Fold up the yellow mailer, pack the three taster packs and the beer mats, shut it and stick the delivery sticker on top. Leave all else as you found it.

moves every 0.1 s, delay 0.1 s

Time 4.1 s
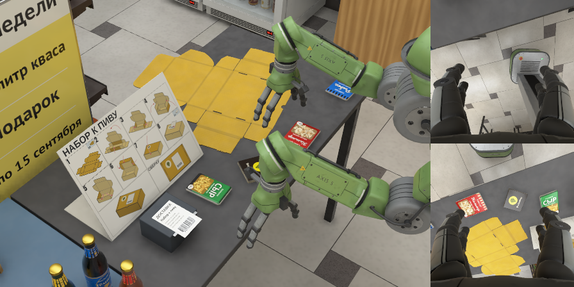C544 R544768558500600500420500439126t518426647i518574647m482574647r482426647e614725530 L530783467500600500580500561126t518574647i518426647m482426647r482574647e602738445

R502499500 L501499500
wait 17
R502499501500499500500 L500499502500502500500t500499500i500501500m500501500r500499500
R507500508500494500500t500506500i500494500m500494500r500506500 L493499512500510500500t500494500i500506500m500506500r500494500
R513501516500487500500t500512500i500489500m500489500r500511500 L486498523500520500500t500488500i500512500m500512500r500488500
R517502521500484500500t500511500i500489500m500489500r500511500 L484497531500525501500t500489500i500511500m500511500r500489500
R518503522500484500500t500509499i500490499m500490499r500510499 L484497534500526501500t500491500i500511500m500511500r500489500
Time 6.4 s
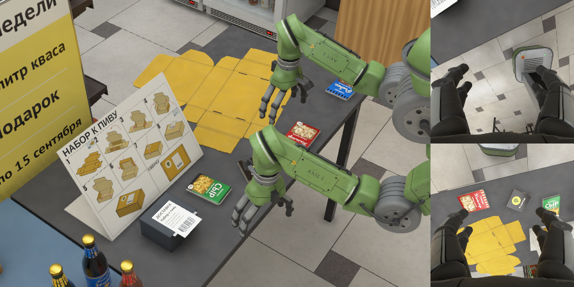C544 R548768564500600500431500428110t518437647i518563647m482563647r482437647e616727533 L525782475500600499592500539109t518563647i518437647m482437647r482563647e594739447

R516502518500485500500t500506500i500489500m500489500r500511500 L482497533501522500500t500494500i500511500m500511500r500489500
R514501514500488500500t500505500i500489500m500489500r500511500 L479497531501518500500t500495500i500511500m500511500r500489500
R513500513500489500500t500505500i500489500m500489500r500511500 L477497530501515500500t500495500i500510500m500510500r500490500
R513501513500489500500t500507500i500496500m500496500r500504500 L478497531501516501500t500493500i500504500m500504500r500496500e470500520
R517501517500485500500t500508500i500496500m500496500r500504500 L488497535501521501500t500492500i500504500m500504500r500496500e477501519
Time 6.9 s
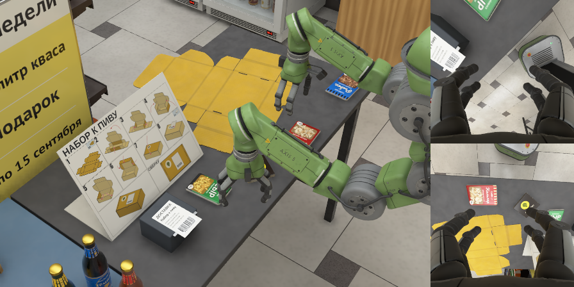C544 R556770572500600500450500413085t518447647i518548647m482548647r482452647e620729536 L513781493501600500600499505085t518553647i518452647m482452647r482548647e578738456

R522502522500481500500t500499500i500496500m500496500r500504500 L500497538500526501500t500501500i500504500m500504500r500496500e485501518
R526502524500480500500t500506501i500482499m500482499r500518499 L511496534500529501500t500494500i500517499m500517499r500483499
R528503524500479500500t500502500i500499500m500499500r500501500 L519496528501530500500t500498500i500501500m500501500r500499500
R528502522501479500500t500506500i500496500m500496500r500504500 L526496522501530500500t500494500i500504500m500504500r500496500
R527502521501479500500t500501499i500508500m500508500r500492500 L529497519501529500500t500499500i500492500m500492500r500508500
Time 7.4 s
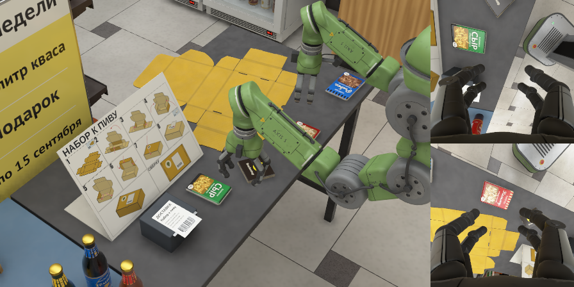C544 R568771585499600500486500401071t518454647i518540647m482540647r482460647e628732540 L519780510500600499588500453071t518546647i518459647m482459647r482541647e576739462

R527503520500479499500 L525497521501529500500
R528502520500479499500 L520498526500530499500i500495500m500495500
R528502520500479500500 L518498531500530499500r500502500
R528503519500479500500 L519497535500529500500
R529504518500479500500 L522496537500529500500e497500521
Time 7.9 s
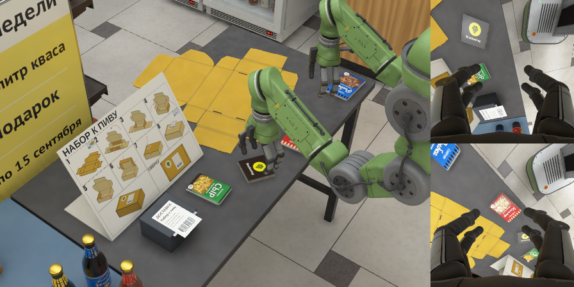C544 R583773596500600499525499403076t518454646i518546647m482546647r482454647e635735544 L530779525500600499550500413075t518546647i518454647m482454647r482546647e577738468

R530504517501479500500 L524496539501530500500e497500523
R531505516501478500500 L525497539501530500500e498498523
R530506514500478500500 L526498538501530499500e500496523
R529510513500479499500 L528500537501529499500e501497523
R529512512501479499500e506502502 L528502536501529500500e503499524
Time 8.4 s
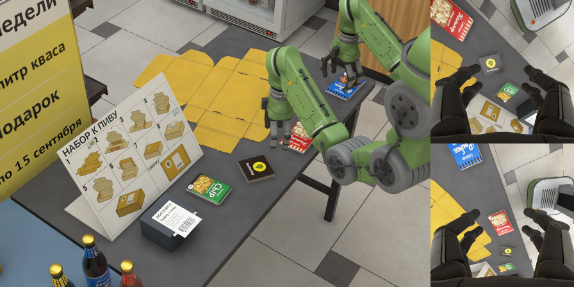C544 R599777605500600500561500421076t518454646i518546647m482546647r482454647e643738546 L544779546500600500496500400075t518546647i518454647m482454647r482546647e577737480

R529513511501479500500e514505499 L530504535501530500500
R527513510500481500500e513505499 L531505533501529500500
R517509505500488500500e507504500 L531507530500528500500
Re501501501 L528506528501526500500
L518503518501517499500
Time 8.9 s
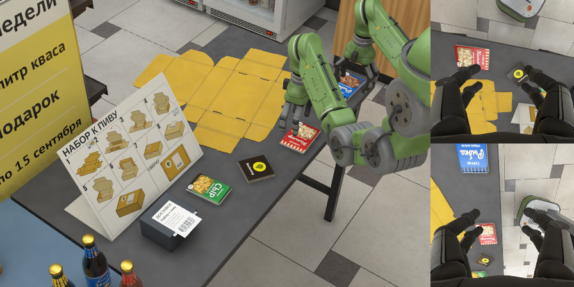C544 R609783609500600500580500440076t518454646i518546647m482546647r482454647e648740545 L560782564500600499445499416075t518546647i518454647m482454647r482546647e581736492

L507501506501507499500
L501500500501502500500
hold
hold
R501499499
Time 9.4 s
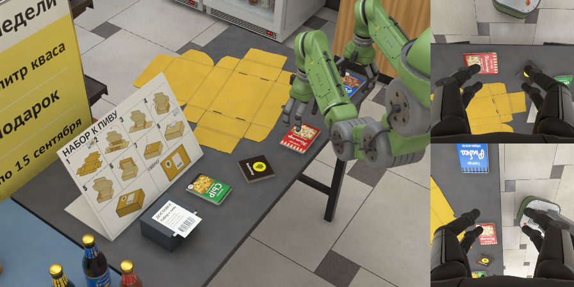C544 R609782609500600500580500440076t518454646i518546647m482546647r482454647e648740545 L562783566500600500440500420075t518546647i518454647m482454647r482546647e581736493

hold
hold
R500498498 L500499498
L500498497
hold
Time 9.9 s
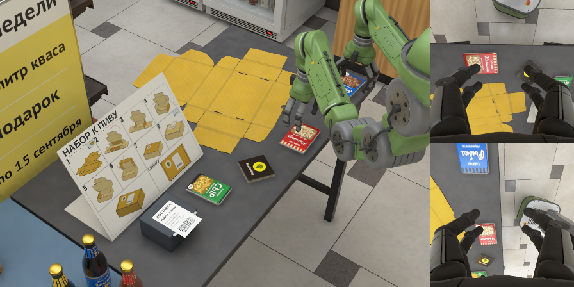C544 R609782609500600500580500440076t518454646i518546647m482546647r482454647e648740545 L562782566500600500440500420075t518546647i518454647m482454647r482546647e581736493

R501499498
hold
hold
B501499500
B506497502
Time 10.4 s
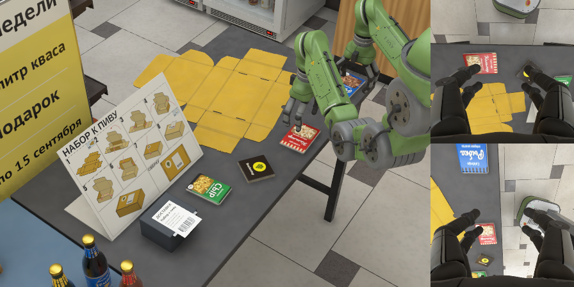C544 R609782609500600500580500440076t518454646i518546647m482546647r482454647e648740545 L562782566500600500440500420075t518546647i518454647m482454647r482546647e581736493

B512494504
B519491506
B525488508
L500501502 B531485510
B536482512
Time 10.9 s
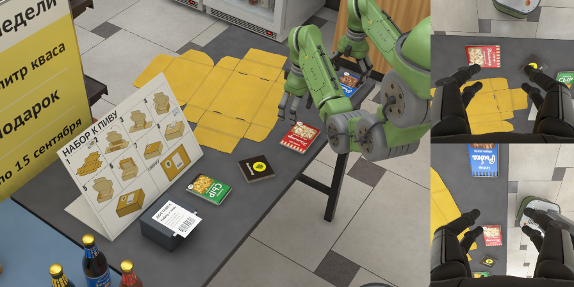C544 R603782620500600500581500442076t518454646i518546647m482546647r482454647e644740558 L557782576500600500442500419075t518546647i518454647m482454647r482546647e578736504

B540480514
B544478515
B548476516
B551475516
B552475517
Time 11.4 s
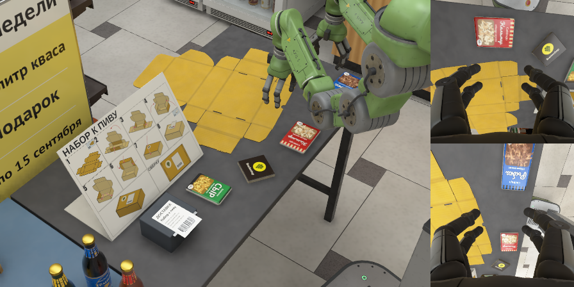C544 R589782644500600500584500446076t518454646i518546647m482546647r482454647e633740584 L545782597500600500447500416075t518546647i518454647m482454647r482546647e570736526

B553474518
B554474518
B554474518
B552475517
B550475516
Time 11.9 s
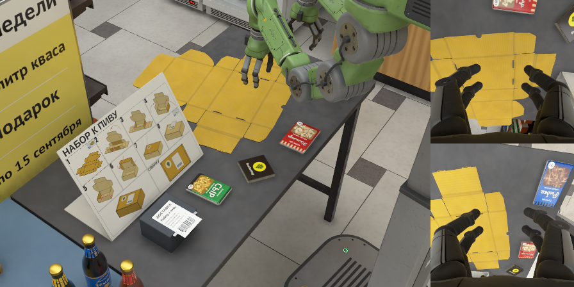C544 R569782671500600500588500452076t518454646i518546647m482546647r482454647e618740614 L529782622500600500452500412075t518546647i518454647m482454647r482546647e559736552

B547476515
B544478515
B539481514
B534483512
B529486509
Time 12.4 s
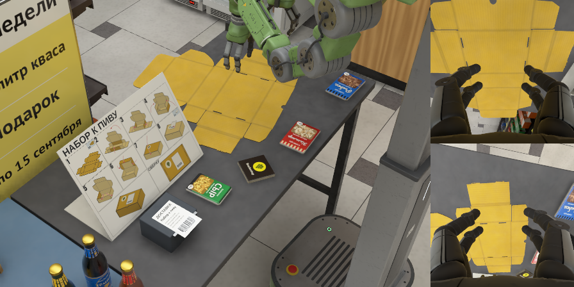C544 R553783692500600500590500457076t518454646i518546647m482546647r482454647e605740637 L516783641500600500457500410075t518546647i518454647m482454647r482546647e550736572

B524488507
B518491506
B511494504
hold
hold
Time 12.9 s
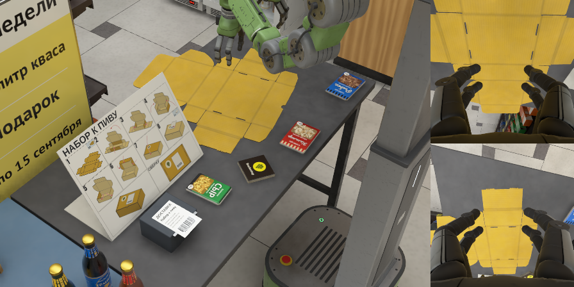C544 R547783700500600500591500459076t518454646i518546647m482546647r482454647e600740645 L510783648500600500459500409075t518546647i518454647m482454647r482546647e546736580

hold
hold
hold
R499500501
hold
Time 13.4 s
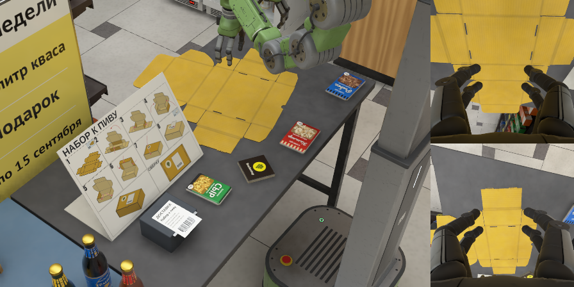C544 R547782699500600500591500459076t518454646i518546647m482546647r482454647e600740646 L511782647500600500459500409075t518546647i518454647m482454647r482546647e546736580

hold
hold
hold
R501500498 L501500498
R500505499e499505501 L500505499e499505502
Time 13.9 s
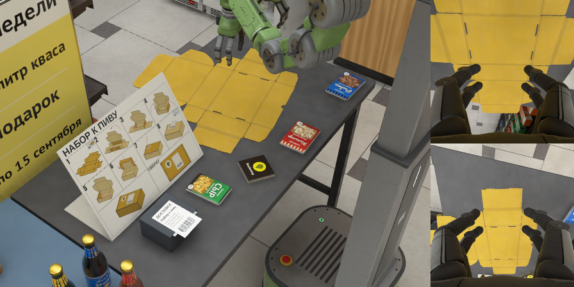C544 R547782699500600500591500459076t518454646i518546647m482546647r482454647e600740645 L511782647500600500459500409075t518546647i518454647m482454647r482546647e546736580

R500512499e498512501 L500512499e499512502
R500518499e499518501 L500519499e499518501
R500523499e500520500 L500524499e499521501
R501525499e500521500 L500525499e499521500
R501522499e499520501 L500521499e499520501
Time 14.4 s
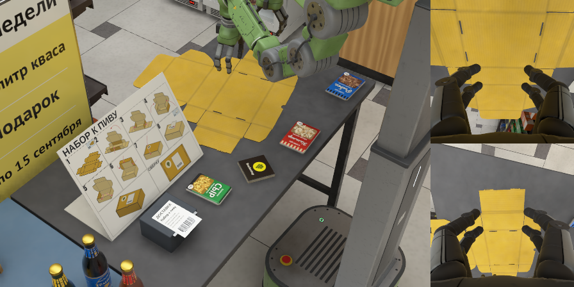C544 R547793699500600500591500459076t518454646i518546647m482546647r482454647e600749645 L510793647500600500459500409075t518546647i518454647m482454647r482546647e546745580

R501519499e499520501 L501519498e499520501
R501518499e499520501 L501519498e499520501
R501519499e499520501 L501519499e499520501
R500520499e499520501 L500520499e499520501
R500521499e499520501 L500521499e499520501
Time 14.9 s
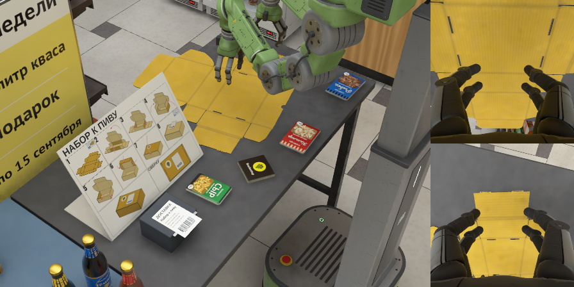C544 R547804699500600500591500459076t518454646i518546647m482546647r482454647e600761645 L511804647500600500459500409075t518546647i518454647m482454647r482546647e546757580

R500520498e499520501 L500520499e499520501
R500518498e499520501 L501519499e499520501
R501518499e499520501 L501518499e499520501
R501515499e498519502 L501515498e499519502
R500509499e498514502 L500509499e498514502
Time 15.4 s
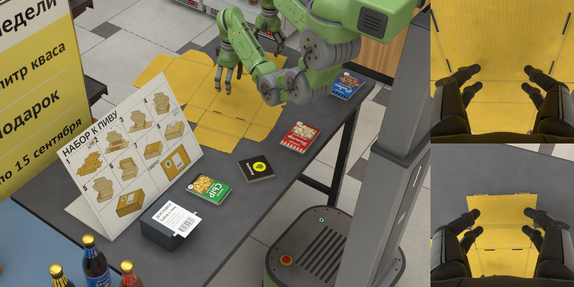C544 R547815699500600500591500459076t518454646i518546647m482546647r482454647e600772645 L511815647500600500459500409075t518546647i518454647m482454647r482546647e546768580

R500502499
hold
hold
hold
hold
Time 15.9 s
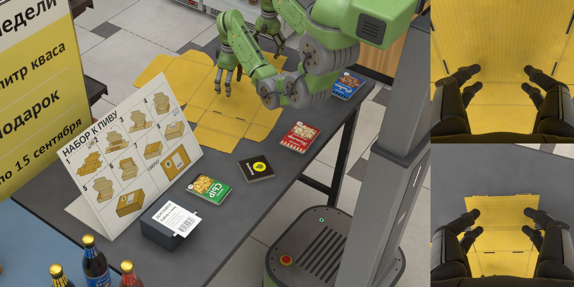C544 R547816699500600500591500459076t518454646i518546647m482546647r482454647e599773646 L511816647500600500459500409075t518546647i518454647m482454647r482546647e546769580

R500508499 L501509499
R500516499 L501517499
R501516499 L501515499
R500510500 L501509499
R501506499 L501505499
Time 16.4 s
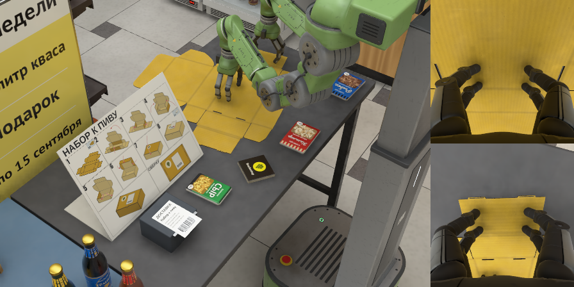C544 R547821699500600500591500459077t518454646i518546646m482546646r482455646e600774645 L511821647500600500459500409075t518546647i518455647m482455647r482546647e546770579

R502506498
R503506498 L501505500
R506506497500502500500r500499500 L501505501500502500500
R512506495500505500500 L501504502500505500500m500499500
R516506493500508500500m500502501 L502504504499508499500
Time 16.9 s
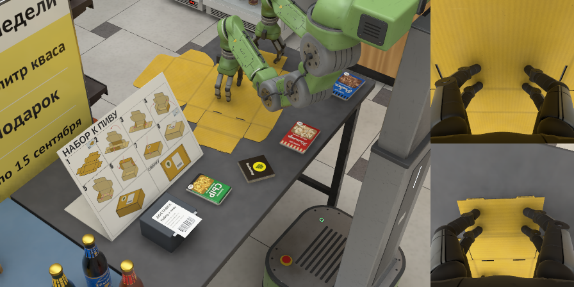C544 R549821699500600500590500456073t518454646i518543646m482542646r482453646e601775644 L511821648499600501456500410074t518546647i518455646m482455647r482547646e546770580

R520506491500510500500i500504501m500505501r500501501 L503504506499510499500i500498500
R523506490499511500500i500505501 L504504506500511500500i500497500m500498500r500497500
R524506489499511500500i500506501m500509501r500502501 L505504507500511500500i500496500m500497500
R523506488500511500500i500507501m500509501 L505504507500511500500i500496500r500495500
R521506488500510499500i500502500m500510501r500505500 L504504506500510500500i500495500m500497500
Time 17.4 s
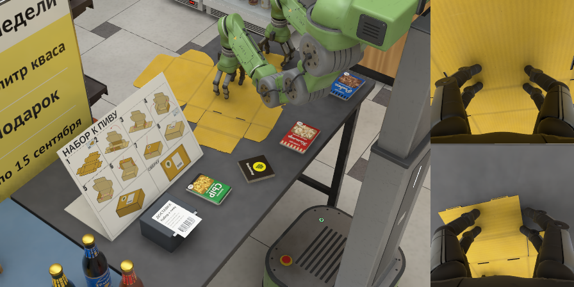C544 R559822694499600500580501439078t518454646i518548647m482546647r482448646e609780638 L512822652500600501440500420074t519546647i518456646m482455646r482548646e546769583

R518505490500508498500i500499500m500502500r500509501 L504504504499509500500t500500499i500495501m500497500r500495501
R513505492499506498500m500498499r500511500 L503504503499507500500i500495501
R508505495499504498500i500498499m500497499r500512500 L503504502500504499500i500495501
R505505497r500513500 Li500494501
R503504498499501498500m500499500r500513501 L502504500500501500500m500500501
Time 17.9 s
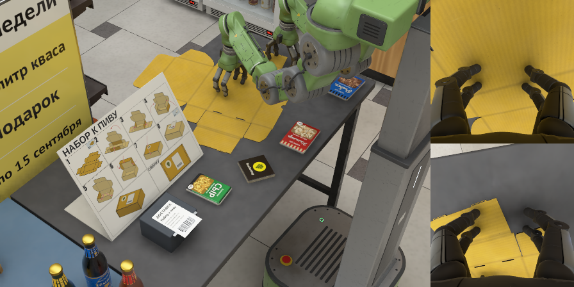C544 R564822691499600501573502432075t518454646i518545646m482546646r482449646e613782635 L512821653500600500432500426076t519546646i518455647m482452646r482547646e545768584

R503504498t500502500i500495500m500494500r500510501 Lm500501500
Rt500507500i500489500m500488500r500514501 Lm500502500
Rt500501501i500497497m500498499r500505501 Lt500500501r500496501
R502500498t500504494i500495489m500496491r500510495 L502502499i500495500
R502496498t500507489i500493485m500493485r500513490 L502499499
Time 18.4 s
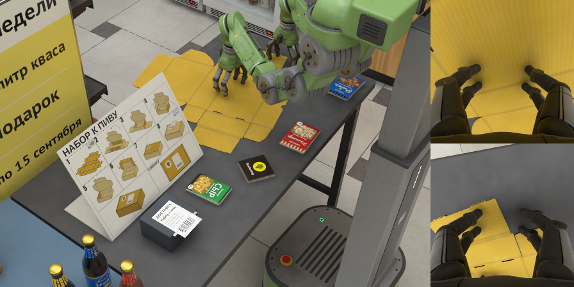C544 R564822691499600501573501432063t518458645i518537642m482539644r482454645e613782635 L512821653500600500432500427077t519546647i518453647m482454647r482546647e545768584

R501489500499500499500t500511485i500498493m500492487r500513487 L502496499i500496500r500496500
R498484501t500506491i500497494m500498493r500505493 L502494499500499500500i500501500
R486489507499496498500t500499499m500499498r500504494 L500494496500495500500i500503500r500501500
R473497513498491496500 L499497492500492500500i500504500r500503500
R467501518497489496500t500500499 L498500491500490500500
